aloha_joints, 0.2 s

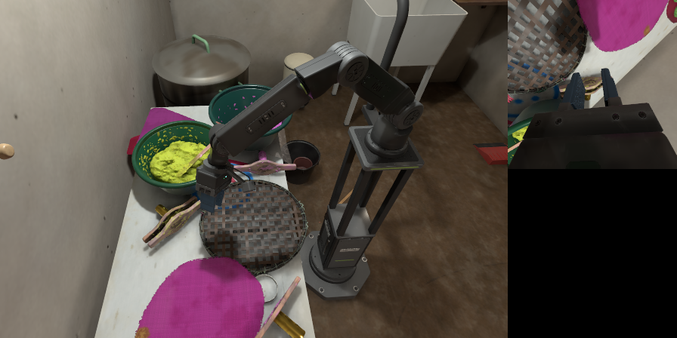R joints -20 47 73 24 44 34, 553 215 936, 20 38 -90, 44 79 43, 30. Camera 481 690 1599, -5 -66 -75, -100 7 1
[-0.357, 0.812, 1.268, 0.427, 0.766, 0.597, 0.32]

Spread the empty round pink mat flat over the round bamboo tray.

[-0.365, 0.988, 1.066, 0.553, 0.833, 0.913, 0.32]
